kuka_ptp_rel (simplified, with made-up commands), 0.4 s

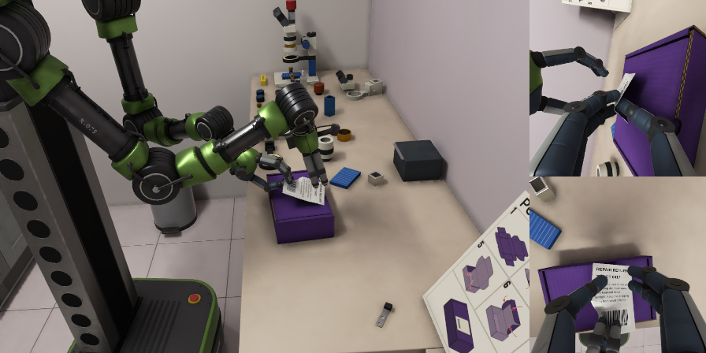R joints -16 25 91 34 -98 101, 622 -17 897, 25 -5 -97, 18 -98 9, 27, tips 0 -23 145, 12 22 147, -12 21 146. L joints -35 -4 115 -7 -82 33, 542 -9 884, 92 -12 -37, -39 -13 -91, 0, tips 0 6 145, 12 -5 146, -12 -6 146. Torso joints 582. Base. Camera 627 -927 1482, -13 84 -53, 99 10 -8

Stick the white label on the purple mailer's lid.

R: PTP_REL {A1 -1.07, A2 -1.74, A3 -3.06, A4 -0.31, A5 4.46, A6 -2.25}
R: GRIP(27.5)
L: PTP_REL {A1 0.66, A2 1.06, A3 -0.40, A4 2.02, A5 -3.73, A6 -0.67}
